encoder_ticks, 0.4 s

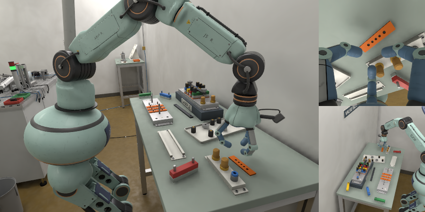R joints 39 48 72 7 54 113, 459 -392 53, 0 0 -100, -91 -41 0, 39, tips 0 -27 133, 23 14 133, -24 14 133. Torso joints 267. Base. Camera 116 -816 390, 21 91 -35, 97 -24 -4
2494,2592,2870,2122,2662,3333,39,0,-27,133,23,14,133,-24,14,133,267,0,0,2048

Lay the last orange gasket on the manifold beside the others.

2499,2655,2823,2121,2644,3528,39,0,-27,133,24,13,133,-24,14,133,267,0,0,2048
